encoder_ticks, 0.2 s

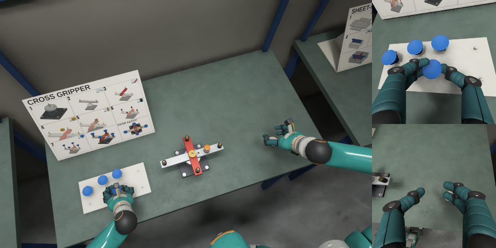R joints 128 98 -123 133 -116 47 -25, 466 -301 171, 62 8 -78, 13 -99 0, 36, tips 0 -27 146, 12 26 146, -12 26 147. L joints 35 71 -38 130 -151 79 -31, 475 316 37, 66 15 -74, 0 -98 -19, 22, tips 0 19 144, 12 -17 145, -12 -23 146. Torso joints 476. Base. Camera 198 133 1108, 39 -13 -91, -30 -95 1
3508,3158,644,3563,723,2579,1761,36,0,-27,146,12,26,146,-12,26,147,2452,2856,1616,3525,327,2942,1700,22,0,19,144,12,-17,145,-12,-23,146,476,0,0,2048

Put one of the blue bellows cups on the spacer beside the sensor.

3508,3158,644,3562,723,2578,1761,37,0,-27,146,12,26,146,-12,26,147,2501,2849,1624,3532,371,2975,1680,7,0,16,144,12,-16,145,-12,-18,145,476,0,0,2048
